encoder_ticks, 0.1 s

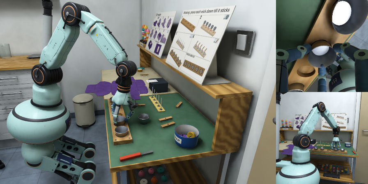R joints 37 22 105 1 52 143, 321 -283 45, -18 0 -98, -98 1 18, 52, tips 0 -33 146, 30 17 147, -30 17 146. Torso joints 152. Base. Camera 249 -1064 503, 19 91 -38, 98 -21 -1
2466,2300,3247,2060,2634,3675,52,0,-33,146,30,17,147,-30,17,146,152,0,0,2048

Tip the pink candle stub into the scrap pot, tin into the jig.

2467,2288,3236,2067,2656,3669,59,0,-38,146,34,19,147,-34,20,146,152,0,0,2048
